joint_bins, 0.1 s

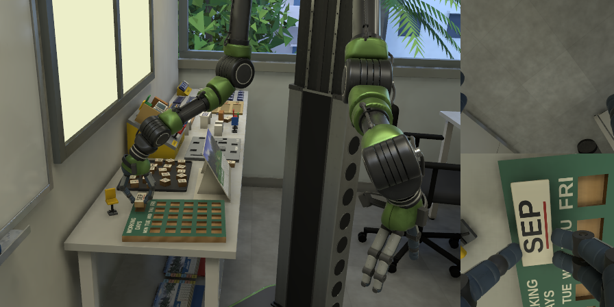R joints 4 -3 72 -31 -43 -126, 449 -283 59, -6 3 -100, -76 64 7, 25, tips 0 -22 145, 12 21 146, -12 21 146. L joints 41 32 53 -28 -115 -46, 442 594 234, 0 0 -100, -100 0 0, 126, tips 0 75 145, 12 -74 147, -12 -74 147. Torso joints 840. Base. Camera 1198 956 720, -64 -69 -33, -74 67 3

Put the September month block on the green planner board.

128 129 124 126 130 130 21 128 128 128 128 128 128 128 128 128 128 128 128 128 128 128 255 128 128 128 128 128 128 128 128 128 128 128 128 128
